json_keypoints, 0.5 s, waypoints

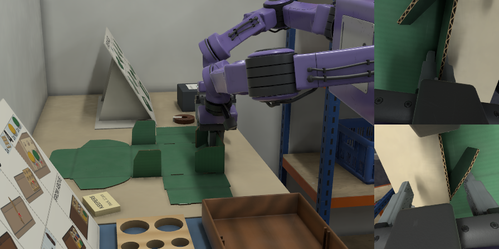R 414 -234 57, -1 18 -98, 100 6 0, 80. L 423 -143 18, 2 -26 -97, -100 -7 0, 7. Base. Camera 546 1136 484, -4 -95 -30, -100 4 0
{"right": {"points": [415.9, -255.6, 174.8, 364.3, -236.6, 57.0, 464.4, -230.5, 56.8]}, "left": {"points": [421.4, -111.9, 134.1, 409.9, -143.9, 18.2, 437.0, -141.9, 18.1]}, "base": [0.0, 0.0, 0.000]}

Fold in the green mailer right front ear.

{"right": {"points": [434.9, -234.8, 164.4, 412.6, -204.9, 48.5, 452.9, -202.5, 48.5]}, "left": {"points": [423.3, -111.9, 128.7, 415.0, -143.4, 12.7, 435.0, -142.1, 12.7]}}
